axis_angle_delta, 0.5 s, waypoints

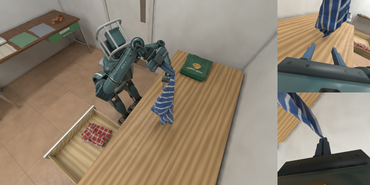R 527 -126 1450, 86 12 -50, 17 85 50, 2. L 453 131 965, 37 -87 -34, -92 -39 0, 55. Base. Camera 646 -567 1902, -34 46 -82, 83 55 -4

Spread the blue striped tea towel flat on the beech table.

right position: 0.0 0.0 0.0; gripper: 0.0
base: 0.0 0.0 0.0
